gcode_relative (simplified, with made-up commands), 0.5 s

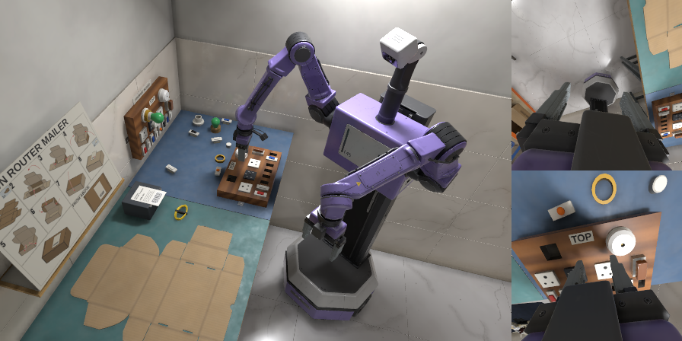R 321 -437 98, 0 1 -100, -84 -54 0, 48. L 554 141 273, 0 0 -100, 0 -100 0, 94. Base. Camera 1171 415 1162, -54 -48 -69, -72 69 7

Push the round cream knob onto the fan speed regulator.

T1 G91 G1 X-38.0 Y-106.0 Z-1.0
